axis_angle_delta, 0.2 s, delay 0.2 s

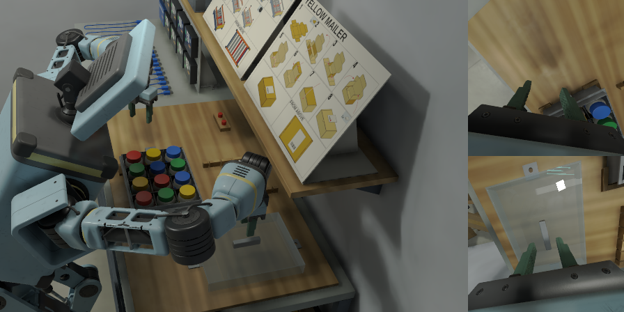R 538 -236 128, 0 1 -100, 0 100 1, 40. L 342 336 131, 1 1 -100, 71 -71 0, 57. Base. Camera 109 -1213 1208, 28 73 -62, 95 -30 8

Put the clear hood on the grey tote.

right position: -0.6 -0.2 -4.7; rotation: -0.30 0.95 0.09 0.1
